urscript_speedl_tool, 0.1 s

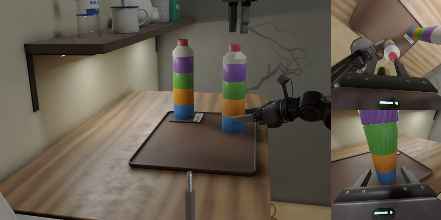R 226 338 1075, -77 28 57, 59 0 80, 87. L 204 76 1065, 0 100 0, -36 0 93, 50. Base. Camera 393, -1 28 96, 100 3 0

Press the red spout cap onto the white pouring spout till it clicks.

speedl(in_tool([0.065, -0.005, -0.170, 0.00, 0.00, 0.00]), a=5) # right
rq_move(54) # right
speedl(in_tool([0.030, -0.108, -0.026, 0.00, 0.00, 0.00]), a=5) # left
rq_move(139) # left
set_base([0.000, 0.000, 0.00])
